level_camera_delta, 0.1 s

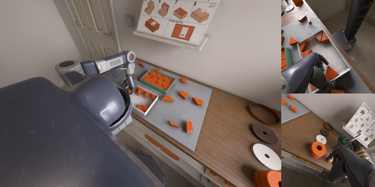R 508 406 -166, 0 100 0, 68 0 73, 21, tips 15 21 124, 15 72 126, 6 44 74, -10 40 66, -22 39 59. L -101 511 462, -47 88 5, -70 -41 59, 37, tips 15 -11 125, 15 -83 125, 7 -44 74, -10 -40 66, -21 -39 59. Base. Head 53 50. Camera 578, 0 77 64, 100 0 0

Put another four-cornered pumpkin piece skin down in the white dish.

R500500500500500500499t500500500i500501499m500499500r500500500l500500500 L504478495500500500499t500500500i500501500m500500500r500500500l500500500 B500500500 E499500
